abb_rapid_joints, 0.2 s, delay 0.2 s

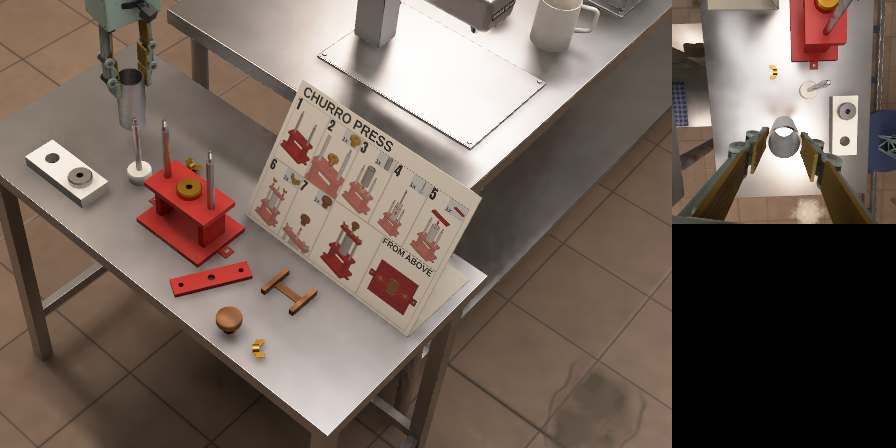R joints 21 43 100 1 38 -101, 769 -285 164, -1 1 -100, -98 18 1, 56. Torso joints 155. Camera -234 -1518 1514, 55 38 -75, 64 -77 8
MoveAbsJ [21.2,42.8,100.0,0.6,37.8,-101.1], vmax, fine, tool0;
g_MoveTo 56.1;
Set_torso [154.8];

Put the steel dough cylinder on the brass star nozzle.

MoveAbsJ [27.4,43.1,92.8,0.2,44.3,-106.9], vmax, fine, tool0;
g_MoveTo 46.4;
